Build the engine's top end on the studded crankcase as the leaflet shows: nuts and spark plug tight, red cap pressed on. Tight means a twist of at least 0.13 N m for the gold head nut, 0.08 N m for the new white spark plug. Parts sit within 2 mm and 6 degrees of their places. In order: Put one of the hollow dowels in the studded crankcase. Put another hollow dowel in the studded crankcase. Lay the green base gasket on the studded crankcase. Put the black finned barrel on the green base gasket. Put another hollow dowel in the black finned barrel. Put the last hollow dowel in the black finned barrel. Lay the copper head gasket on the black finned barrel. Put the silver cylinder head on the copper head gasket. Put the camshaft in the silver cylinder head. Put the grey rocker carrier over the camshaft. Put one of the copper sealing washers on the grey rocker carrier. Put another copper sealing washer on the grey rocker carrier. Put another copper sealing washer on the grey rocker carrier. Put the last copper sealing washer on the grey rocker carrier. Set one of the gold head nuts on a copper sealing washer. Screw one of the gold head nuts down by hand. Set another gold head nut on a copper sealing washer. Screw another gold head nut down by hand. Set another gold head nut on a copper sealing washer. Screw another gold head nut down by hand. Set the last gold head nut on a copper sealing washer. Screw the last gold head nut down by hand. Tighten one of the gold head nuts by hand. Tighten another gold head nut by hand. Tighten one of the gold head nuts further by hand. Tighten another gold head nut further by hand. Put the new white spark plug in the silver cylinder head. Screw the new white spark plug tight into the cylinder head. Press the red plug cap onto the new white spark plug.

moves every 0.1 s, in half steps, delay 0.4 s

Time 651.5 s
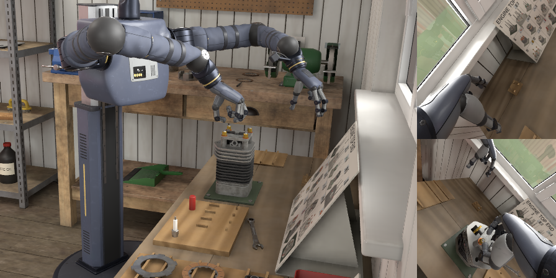C517 R523606628500600500600500507010t518530607i517565608m507544574r490540566l479539560e441539572 L588605671499600500426499568094t515508624i524399625m506399625r490459566l479461560e552554766

hold
Rt500499501i500501502
Rt500493509i498509511
Rt501481516i497524517
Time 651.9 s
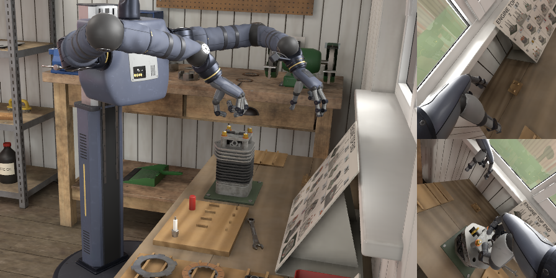C517 R523604628500600500600500506010t518529607i517565608m507544574r490540566l479539560e441538572 L588605671499600500426499568094t515508624i524399625m506399625r490459566l479461560e552554766

Rt500469516i498533513
Rt499468508i500527505
Rt498478501
Rt498489498i501507498
Rt498495499i500503499
hold
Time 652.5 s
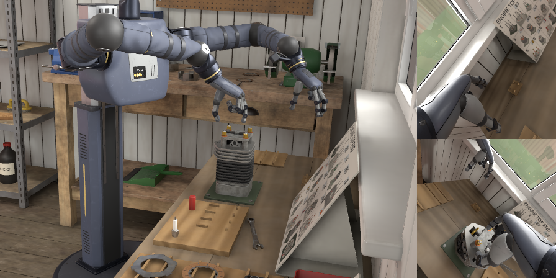C517 R523604628500600500600500506057t518500625i515599625m507544574r490540566l479539560e441538572 L588605671499600500426499568094t515508624i524399625m506399625r490459566l479461560e552554766

hold
hold
R497484494t500507502i500496502
R493470483500498500500t500515502i500489502
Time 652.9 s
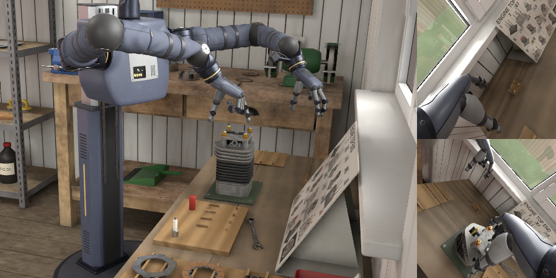C517 R523604628500600500600500506072t515488623i515606624m507544574r490540566l479539560e441538572 L588605671499600500426499568094t515508624i524399625m506399625r490459566l479461560e552554766

R482474454500494500500t500514501i500489501e452488484
R471488425500492500500t500510500i500490500e429498474
R464500408500490500500
R462510404500488500500i500492499
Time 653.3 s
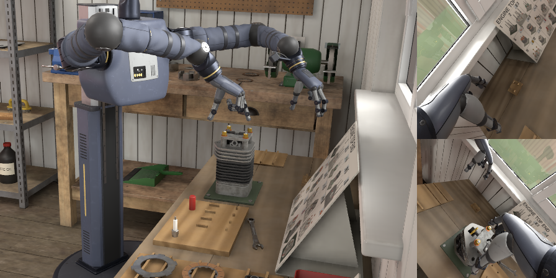C517 R522601627500600500600500507064t515493624i515600625m507544574r490540566l479539560e439537571 L589605671499600500426499568094t515508624i524399625m506399625r490459566l479461560e552554766

R462522404501488501500t500501498i500489500
R464532408500488500500t500508499i500488500
R466542410500488500500t500511500i500488500
R466546413500490500500t500511500i500488500e449534491
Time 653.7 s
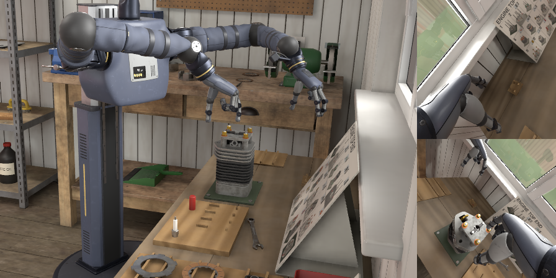C517 R515600608500600500599500515047t515504625i515589626m507544574r490540566l479539560e422539565 L588605671499600500426499568094t515508624i524399625m506399625r490459566l479461560e552554766

R466548413499490501500t500511500i500488500
R467548414499490501500t500509500i500495500
R467548414500490500500t500509500i500495500
R466548413499488499500t500506500i500499500
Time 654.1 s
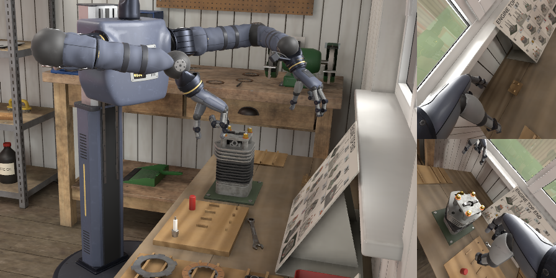C517 R507609588500600501597499523030t515514624i515573626m507544574r490540566l479539560e408548562 L588605671499600500426499568094t515508624i524399625m506399625r490459566l479461560e552554766

R466548413499488499500t500507498i501488497l500500499
R466548413500490500500t500502500i500498500l501500500e487528499
R466548413499490501500t500505499i500495499e500524500
R467548414499488501500t501515496i502488496m500500498r500500498l500500498e508526500
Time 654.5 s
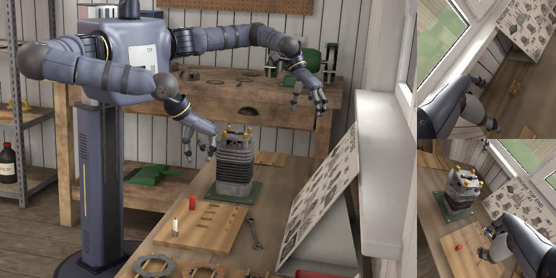C517 R500620568500600501595500531016t515524625i515566626m507544574r490540566l479539560e400557561 L588605671499600500426499568094t515508624i524399625m506399625r490459566l479461560e552554766

R470546419500490500500t500501500i500501500m500500501r500500501l500499500
R472544429499492499500i499506501l500500501
R482540454497494500500t499493503l500500501
R492534479i499505501
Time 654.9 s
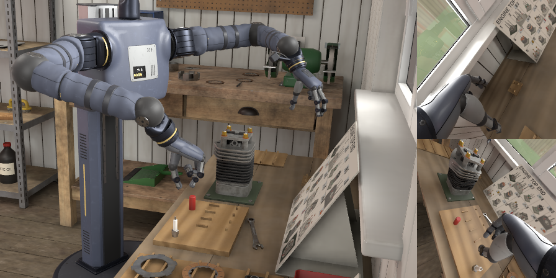C517 R492630549500600501592500539004t516532623i516558624m507544573r490540565l479539559e399563561 L588605671499600500426499568094t515508624i524399625m506399625r490459566l479461560e552554766

R497518494
R500506500
hold
hold
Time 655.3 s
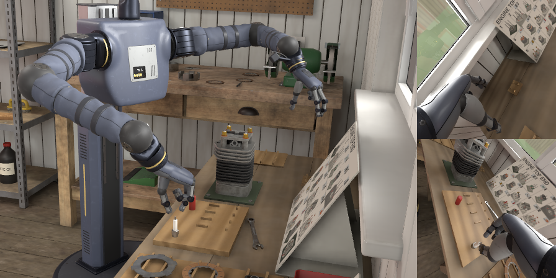C517 R488639538500600500591500542009t515529625i515563625m507544575r490540566l479539560e402569561 L588605671499600500426499568094t515508624i524399625m506399625r490459566l479461560e552554766

R500508500500498500500
R500518500
R499522501
R499522499
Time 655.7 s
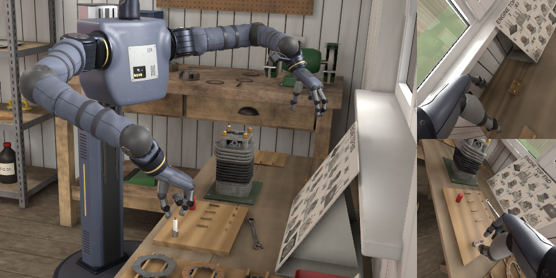C517 R488640538500600500591500542010t515529625i515564625m507544575r490540566l479539560e402570561 L588605671499600500426499568094t515508624i524399625m506399625r490459566l479461560e552554766

R500520500
R500514500
R500508500
hold
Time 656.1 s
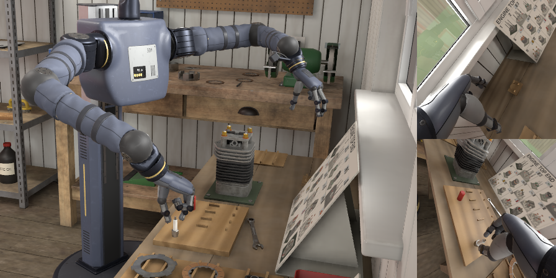C517 R488645538500600500590500543010t515529625i515564625m507544575r490540566l479539560e403572562 L588605671499600500426499568094t515508624i524399625m506399625r490459566l479461560e552554766

hold
hold
Rt500507499i500496500
hold
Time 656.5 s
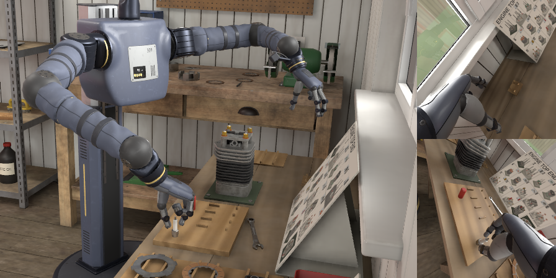C517 R488647538500600500590500543010t515529625i515564625m507544575r490540566l479539560e404573562 L588605671499600500426499568094t515508624i524399625m506399625r490459566l479461560e552554766

Rt500506500i500496500
Rt500504500i501496500
Rt500503500i501496500
Rt500499500i500497500
Rt500504499i500497499m500500499r500500499
Rt501509497i501493497m500500497r500500497l500500498
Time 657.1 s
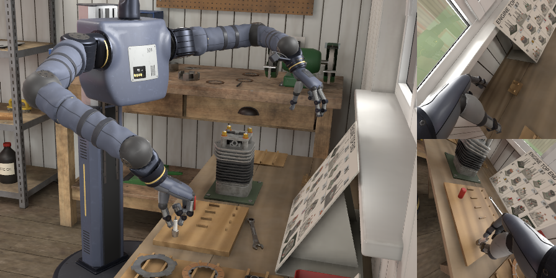C517 R488647538500600500590500543001t515536624i516560625m507544575r490540566l479539560e404573562 L588605671499600500426499568094t515508624i524399625m506399625r490459566l479461560e552554766

Rt502513496i502490496l501500497
Rt501511496m500500497r500500497
Rm500500497r500500497l501501497
Rt501511497m500500497
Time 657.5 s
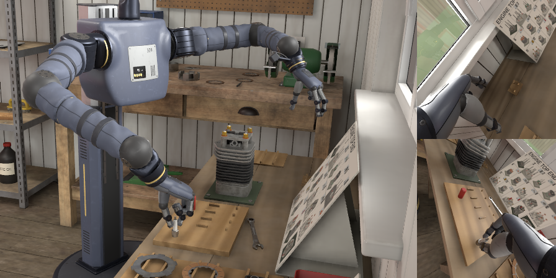C517 R488647538500600500590500543000t515536625i516558625m507544574r490540566l479539560e404573562 L588605671499600500426499568094t515508624i524399625m506399625r490459566l479461560e552554766

Rm500500497r500500497l500500498
R499496501m500500497r499500497l500500498
R499488501
R500482500m500500497r500501497l500501498
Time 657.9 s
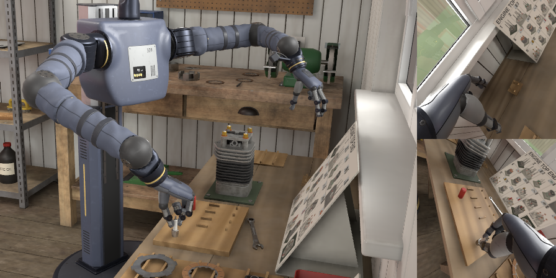C517 R488647538500600500590500543000t515538624i516558625m507544570r491540562l479540556e404573562 L588605671499600500426499568094t515508624i524399625m506399625r490459566l479461560e552554766

R500478500e496484499
R500470500m500500497r500501498l500501498e493480499
R500456500e490478499
R504442514501496499500e489472498
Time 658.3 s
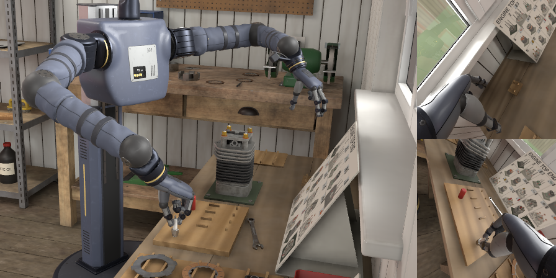C517 R488645538500600500590500543000t515538624i516558625m507544567r490540559l479540553e403572562 L588605671499600500426499568094t515508624i524399625m506399625r490459566l479461560e552554766

R512432538501490499500t502510496m500501499r500501499l500501499
R519432560500486500500
R525438577500484500500
R527446586501482501500r499501500
